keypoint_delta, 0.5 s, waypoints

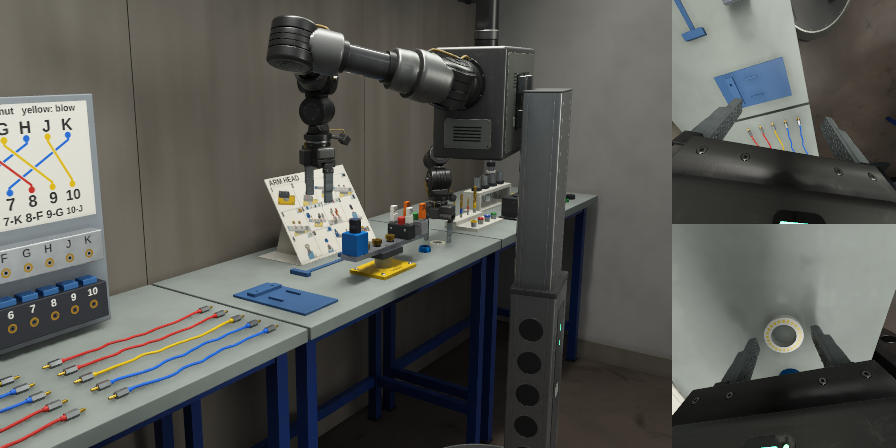R 349 585 2372, 0 100 0, 87 0 -50, 72. L -47 311 1740, 0 100 0, 41 0 -91, 110. Base. Camera 613, 0 22 98, 100 1 0

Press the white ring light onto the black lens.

R501513500499499500500499502 L500500499501499500500500499 B500500500
